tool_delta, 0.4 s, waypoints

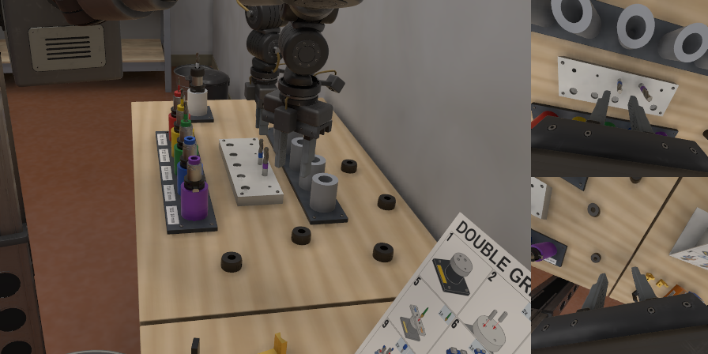R 74 477 939, 0 100 0, 80 0 -60, 43. L 25 608 1396, 0 100 0, 21 0 -98, 32. Base. Camera 738, 3 47 88, 100 -6 0

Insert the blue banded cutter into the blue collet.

R500500500 L500500542500500500500 B500500500
